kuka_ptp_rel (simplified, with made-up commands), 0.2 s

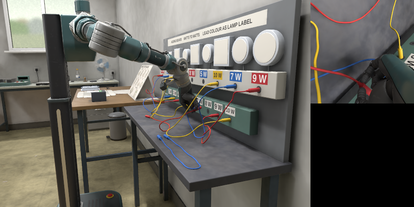R joints 41 72 -62 100 72 -44 -85, 526 -352 869, 59 -38 -72, -5 87 -50, 1, tips 17 35 106, 19 57 108, 6 45 62, -10 43 55, -22 42 50. Torso joints 751. Base. Camera 124 -1269 1085, 22 96 -18, 97 -23 -3

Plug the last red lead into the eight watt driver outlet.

PTP_REL {A1 0.05, A2 -0.11, A3 0.02, A4 -0.12, A5 0.03, A6 -0.07, A7 -0.06}
GRIP(0.0)
